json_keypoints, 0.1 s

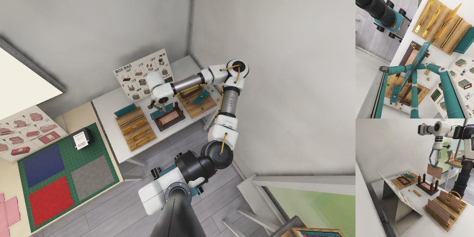R 435 -148 264, 1 1 -100, 100 0 1, 4, tips 0 -8 199, 7 4 199, -8 4 199. Base. Camera 28 -36 1147, 31 -18 -93, -50 -87 0
{"arm": {"points": [433.2, -149.2, 383.8, 422.8, -148.0, 263.6, 446.9, -147.9, 264.0], "thumb": [0.0, -8.3, 199.2], "index": [7.5, 3.7, 198.9], "middle": [-7.8, 3.8, 199.0]}, "base": [0.0, 0.0, 0.000]}

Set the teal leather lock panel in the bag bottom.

{"arm": {"points": [413.2, -190.0, 377.7, 403.9, -189.3, 257.6, 423.9, -189.3, 257.7], "thumb": [0.0, 1.8, 195.4], "index": [3.8, -3.8, 196.2], "middle": [-4.0, -3.6, 196.6]}, "base": [-0.2, 0.1, 0.000]}
